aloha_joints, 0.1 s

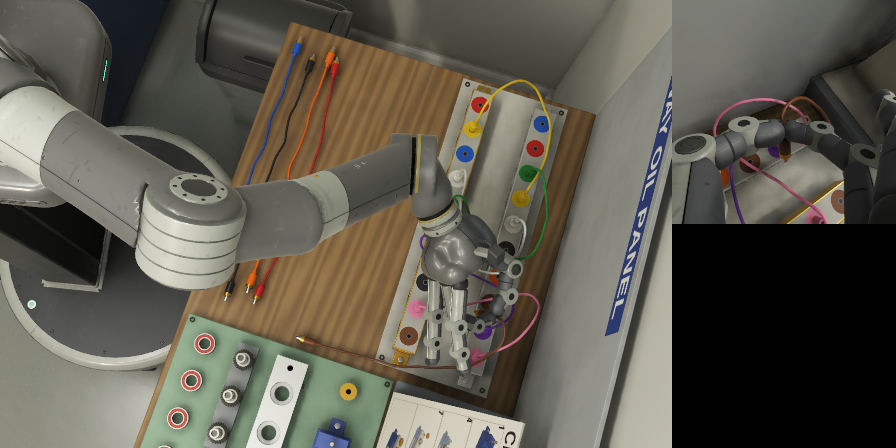R joints 35 66 45 98 75 -81 53, 766 -185 126, 55 -63 -55, -68 -72 14, 0, tips 0 -12 158, 30 94 177, 0 8 163, -30 107 171. Torso joints 871. Base. Camera 543 -364 1408, -2 23 -97, 99 10 0
[0.609, 1.151, 0.789, 1.719, 1.316, -1.421, 0.931, 0.00, 0.000, -0.012, 0.158, 0.030, 0.094, 0.177, 0.000, 0.008, 0.163, -0.030, 0.107, 0.171, 0.871, 0.000, 0.000, 0.000]

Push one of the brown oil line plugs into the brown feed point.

[0.561, 1.199, 0.785, 1.628, 1.318, -1.408, 0.892, 0.00, 0.000, -0.005, 0.154, 0.030, 0.094, 0.176, 0.000, -0.006, 0.153, -0.030, 0.108, 0.171, 0.871, 0.000, 0.000, 0.000]
